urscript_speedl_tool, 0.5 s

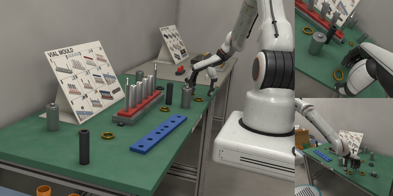R 286 429 1532, 0 100 0, -94 -1 34, 66, tips 21 23 177, 29 110 178, 6 111 178, -17 111 173, -39 113 155. Base. Camera 480, 2 30 95, 100 -5 0

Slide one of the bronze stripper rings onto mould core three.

speedl(in_tool([0.000, 0.000, 0.023, 0.00, 0.00, 0.00]), a=5)
rq_move(131)
set_thumb([0.000, 0.000, 0.000])
set_index([0.000, 0.000, 0.000])
set_middle([0.000, 0.000, 0.000])
set_ring([0.000, 0.000, 0.000])
set_little([0.000, 0.000, 0.000])
set_base([0.000, 0.000, 0.000])
